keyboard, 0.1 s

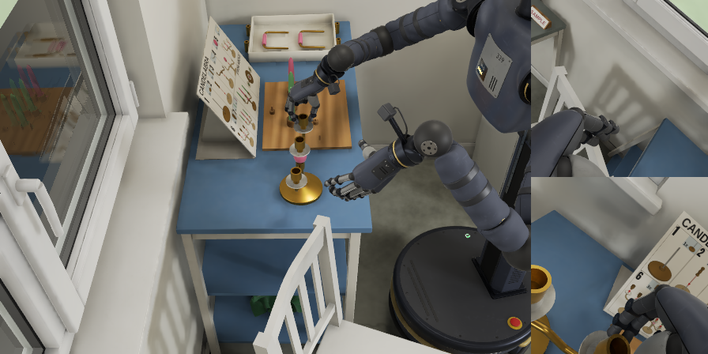R 42 1146 1350, 0 100 -1, -100 0 7, 24, tips 14 26 124, 24 65 125, 6 64 125, -10 40 58, -21 39 53. L 122 938 942, -39 55 74, 64 -42 65, 96, tips 15 12 123, 21 -106 124, 4 -106 125, -13 -107 122, -28 -104 102. Base. Camera 1332, -4 72 70, 100 6 0

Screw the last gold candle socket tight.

R> e3 z3 thumb 0 -1 0 index 0 1 0 middle 0 1 0
